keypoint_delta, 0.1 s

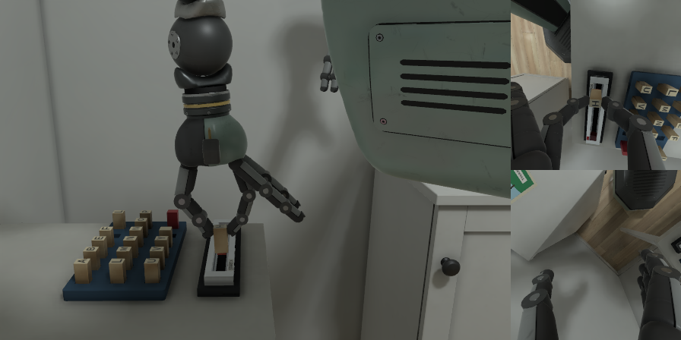R 203 80 961, 0 100 0, -62 0 -78, 126, tips 0 -75 145, 23 74 147, 0 74 147, -23 74 147. L -46 234 558, 9 100 -3, -100 9 -3, 14, tips 0 16 146, 23 -103 129, 0 -15 148, -23 -103 129. Base. Camera 325, 0 27 96, 100 -1 0

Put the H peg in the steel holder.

L502504500507500500481503499t500496499i500499499m500508498r500500500 B500500500
